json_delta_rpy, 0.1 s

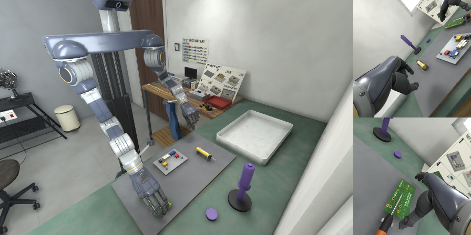R 564 -194 58, 4 0 -100, 100 7 4, 96, tips 15 -26 115, 21 120 115, 4 121 117, -12 121 113, -28 116 93. L 401 200 116, 38 -1 -92, -87 34 -36, 15, tips 15 -26 124, 15 -68 126, 6 -44 74, -10 -40 66, -21 -39 59. Base. Camera 897 -364 631, -63 58 -52, 68 73 -2

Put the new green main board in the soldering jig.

{"right": {"position": {"x": -1.0, "y": -0.1, "z": -3.9}}}
